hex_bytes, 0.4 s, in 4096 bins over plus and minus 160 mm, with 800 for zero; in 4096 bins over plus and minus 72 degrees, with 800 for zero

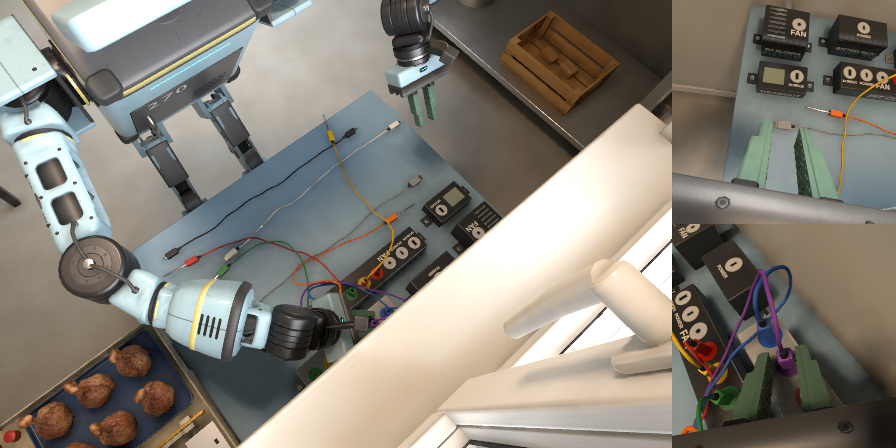R 89 891 167, 68 71 20, 28 0 -96, 22. L 205 791 570, 31 82 -48, -83 -1 -56, 22. Base. Camera 991, 2 92 39, 100 -3 0

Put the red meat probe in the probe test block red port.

7FC80077B800800800CD5800800800800800800CD5800800800
